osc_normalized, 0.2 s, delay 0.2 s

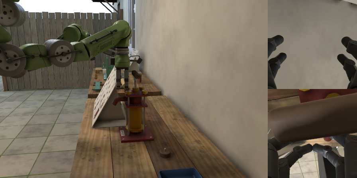R 554 24 231, 0 0 -100, -26 -96 0, 24, tips 17 -20 146, 18 20 146, -18 7 142, -18 -7 141. L 576 216 370, 89 18 -41, -20 98 0, 102, tips 19 59 146, 18 -59 147, -18 -59 147, -18 58 147. Base. Camera 323 -951 482, 27 93 -25, 96 -28 0

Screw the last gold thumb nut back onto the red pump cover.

[-0.007, -0.021, 0.002, 0.000, 0.001, 0.245, 0.46, 0.001, 0.000, 0.006, 0.000, -0.002, 0.006, 0.000, 0.033, 0.015, 0.000, -0.033, 0.015, 0.000, 0.000, 0.000, 0.000, 0.000, 0.000, -0.63, 0.000, 0.000, 0.000, 0.000, 0.000, 0.000, 0.000, 0.000, 0.000, 0.000, 0.000, 0.000, 0.000, 0.000, 0.000]
